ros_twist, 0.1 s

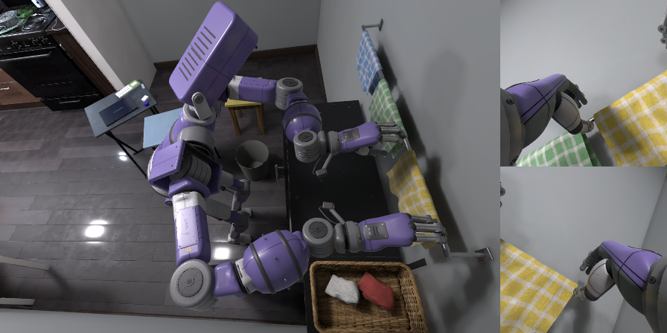R 639 -380 1187, 87 0 -50, 50 0 87, 38, tips 15 20 124, 21 74 126, 4 73 125, -12 74 121. L 635 -156 1186, 87 0 -50, -50 1 -87, 37, tips 15 -21 124, 21 -73 125, 4 -73 125, -13 -74 122. Base. Camera 349 -537 1750, -14 52 -84, 99 3 -15

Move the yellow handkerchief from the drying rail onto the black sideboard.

right_twist: {linear: {x: 0.010, y: 0.000, z: -0.002}, angular: {x: 0.00, y: 0.00, z: 0.00}}
right_gripper: {position: 0.038}
right_thumb: {thumb_x: 0.000, thumb_y: 0.000, thumb_z: 0.000}
right_index: {index_x: 0.000, index_y: 0.000, index_z: 0.000}
right_middle: {middle_x: 0.000, middle_y: 0.000, middle_z: 0.000}
right_ring: {ring_x: 0.000, ring_y: 0.000, ring_z: 0.000}
left_twist: {linear: {x: 0.025, y: -0.045, z: 0.001}, angular: {x: 0.00, y: 0.00, z: 0.00}}
left_gripper: {position: 0.037}
left_thumb: {thumb_x: 0.000, thumb_y: 0.000, thumb_z: 0.000}
left_index: {index_x: 0.000, index_y: 0.000, index_z: 0.000}
left_middle: {middle_x: 0.000, middle_y: 0.000, middle_z: 0.000}
left_ring: {ring_x: 0.000, ring_y: 0.000, ring_z: 0.000}
cmd_vel: {linear: {x: 0.000, y: 0.000}, angular: {z: 0.00}}
